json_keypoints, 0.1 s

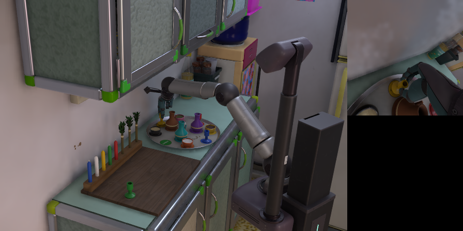R 784 48 62, 2 2 -100, 87 -50 1, 16, tips 15 31 124, 24 62 126, 6 61 125, -10 43 56, -22 42 51. Base. Camera -867 1236 976, 72 -55 -41, -60 -80 3
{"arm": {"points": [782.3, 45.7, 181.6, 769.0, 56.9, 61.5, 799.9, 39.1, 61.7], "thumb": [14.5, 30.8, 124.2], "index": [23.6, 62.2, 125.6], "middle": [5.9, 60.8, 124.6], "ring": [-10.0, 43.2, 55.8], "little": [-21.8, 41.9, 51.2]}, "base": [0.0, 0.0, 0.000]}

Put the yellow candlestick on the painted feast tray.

{"arm": {"points": [781.8, 44.5, 173.0, 775.6, 52.7, 53.0, 793.6, 42.3, 53.2], "thumb": [15.0, 34.8, 123.2], "index": [23.2, 59.2, 125.1], "middle": [5.9, 58.8, 124.1], "ring": [-10.2, 43.5, 55.6], "little": [-21.3, 41.4, 51.8]}}
